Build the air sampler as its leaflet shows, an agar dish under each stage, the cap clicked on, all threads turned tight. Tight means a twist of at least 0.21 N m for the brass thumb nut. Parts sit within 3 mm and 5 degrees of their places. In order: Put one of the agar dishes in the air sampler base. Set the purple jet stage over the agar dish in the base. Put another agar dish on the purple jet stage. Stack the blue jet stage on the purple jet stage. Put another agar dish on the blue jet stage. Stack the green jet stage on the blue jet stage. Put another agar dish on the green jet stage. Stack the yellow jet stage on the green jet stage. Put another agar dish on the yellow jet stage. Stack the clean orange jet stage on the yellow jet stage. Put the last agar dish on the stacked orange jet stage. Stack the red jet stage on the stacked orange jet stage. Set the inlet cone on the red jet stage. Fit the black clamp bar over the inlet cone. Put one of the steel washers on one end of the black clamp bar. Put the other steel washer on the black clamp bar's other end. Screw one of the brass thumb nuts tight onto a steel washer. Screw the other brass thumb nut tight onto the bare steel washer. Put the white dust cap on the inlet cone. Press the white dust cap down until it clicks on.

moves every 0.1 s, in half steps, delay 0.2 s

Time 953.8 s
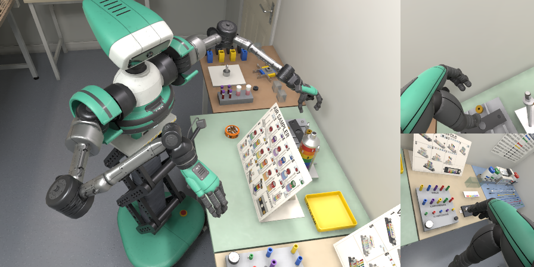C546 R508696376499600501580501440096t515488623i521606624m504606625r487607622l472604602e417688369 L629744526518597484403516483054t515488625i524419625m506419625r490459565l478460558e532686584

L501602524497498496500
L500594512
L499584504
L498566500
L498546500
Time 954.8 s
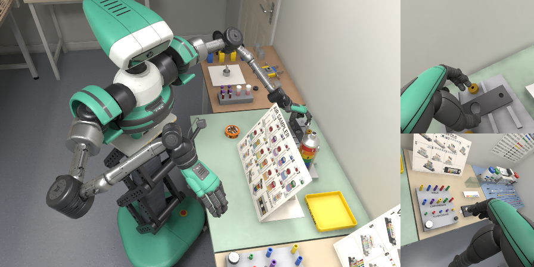C546 R508696376499600501580501440096t515488623i521606624m504606625r487607622l472604602e417688369 L630780536523596482404519481054t515488625i524419625m506419625r490460566l479460559e537691579

hold
L503512506
L503526510498502500500
L503532508
L501530506
L500526500
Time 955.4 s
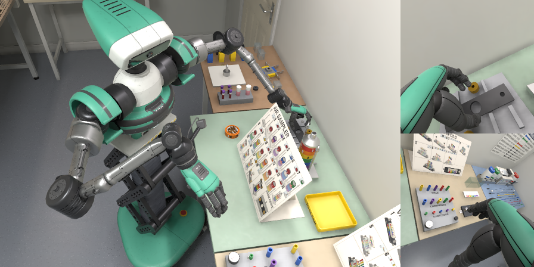C546 R508696375499600501580501440096t515488623i521606624m504606625r487607622l472604602e417688369 L630783537523596481404519481054t515488625i524419625m506419625r490460566l479460559e538692578

L500522500
L500518500
L498516500
hold
hold
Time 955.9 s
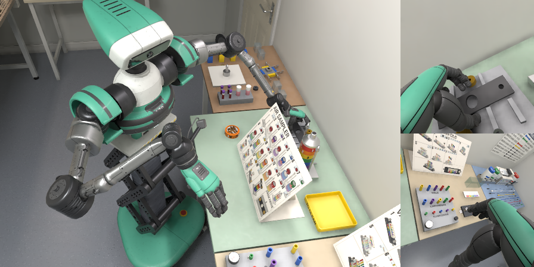C546 R508696375499600501580501440096t515488623i521606624m504606625r487607622l472604602e417688369 L631790537522595480404519481054t515488625i524419625m506419625r490460566l479460559e540695574

hold
hold
Lt500495500i500505500m500505500
L500502502
Li500505500m500505500
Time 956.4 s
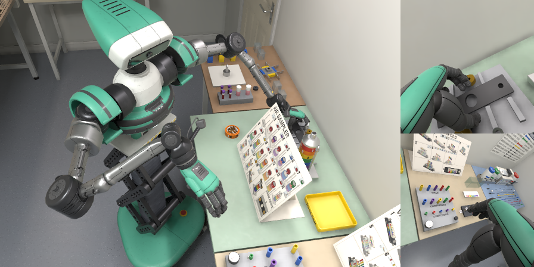C546 R508696375499600501580501440096t515488623i521606624m504606625r487607622l472604602e417688369 L630790537522595480404519481053t515487624i524419625m506419625r490460566l479460559e540695574

Lt500496500i500505500m500505500
Lt499496500i500505500m500505500
Li500505500m500505500
Lt500495500i500505500m500505500
Lt500495500i500505500m501500500
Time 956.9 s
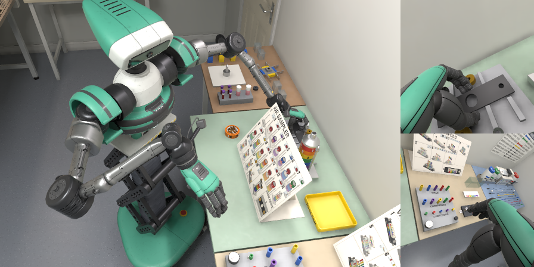C546 R508696375499600501580501440096t515488623i521606624m504606625r487607622l472604602e417688369 L630790537522596480404519481042t515484625i524427625m506427625r490460566l479460559e540695574

Lt500497500i500501500m500501500
Lt500489498i499505499m500505499r500500498l500500499
L500498500t501481496i499509498m499509497r500500497l500500497
L502480500t501478494i499511497m499510496
L502456498t501478495i499513497m500512496r500500497l501499498
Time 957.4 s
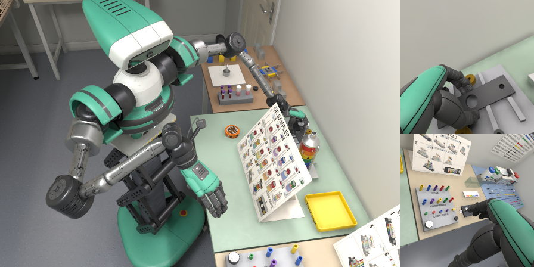C546 R508696375499600501580501440096t515488623i521606624m504606625r487607622l472604602e417688369 L631790537522595480404519481037t515482625i524430626m506429625r490460566l479460559e540695574

L501430494t502481495r500500497l501499498
L501408492t503482495i499508498m500508498l501499498
L500394486500502502500t503480494r500500497l500500498
L501390480499502504500t504478494m499508498l500500498
L504392469499502506500i499508498r500499497l500500498
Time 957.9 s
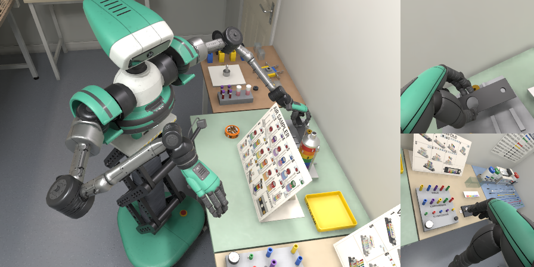C546 R508696376499600501580501440096t515488623i521606624m504606625r487607622l472604602e417688369 L631777536523595481404519481027t514476624i524435625m507434624r490460561l479459555e535691580

L506396459499502506500t503479494l500499498
L506402447499504508500
L507410434499504510500t503479494r500499499l500499499
Re500500498 L507422422498504512500e537476460
L510434412498506514500
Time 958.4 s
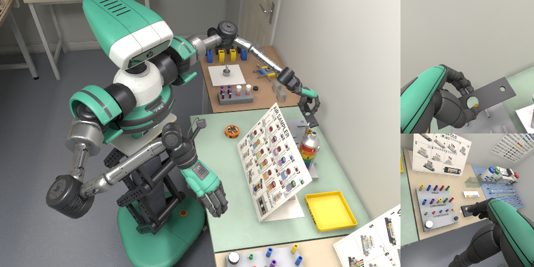C546 R508696376499600501580501440096t515488623i521606624m504606625r487607622l472604602e417688369 L631748527517596479402513483027t515476624i524434625m506433625r490459557l478459552e533687584

L512448403498506516500r500499499
L509466396497506519500
L508478400496504517500
L507490410498504514500
L505508433499504510500t503482495i499508498m500508498r500499499
